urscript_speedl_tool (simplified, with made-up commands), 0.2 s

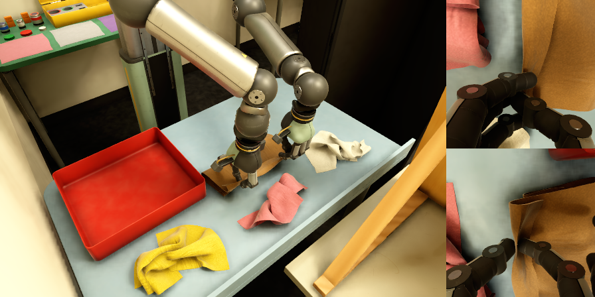R 37 652 535, -8 99 10, -59 -13 80, 0, tips 0 -14 145, 23 78 145, 0 4 147, -23 78 145. L 180 641 628, -8 99 10, -60 -13 79, 0, tips 0 -1 140, 23 6 142, 0 -9 149, -23 6 142. Base. Camera 714, -1 70 71, 100 2 0

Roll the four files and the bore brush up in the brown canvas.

right: speedl(in_tool([-0.002, -0.020, 0.045, -0.06, 0.00, 0.00]), a=5)
right: rq_move(254)
right: set_thumb([0.000, 0.000, 0.000])
right: set_index([0.000, 0.000, 0.000])
right: set_middle([0.000, 0.000, 0.000])
right: set_ring([0.000, 0.000, 0.000])
left: speedl(in_tool([-0.004, -0.027, 0.050, -0.06, -0.01, 0.00]), a=5)
left: rq_move(254)
left: set_thumb([0.000, 0.000, 0.000])
left: set_index([0.000, 0.000, 0.000])
left: set_middle([0.000, 0.000, 0.000])
left: set_ring([0.000, 0.000, 0.000])
set_base([0.000, 0.000, 0.00])
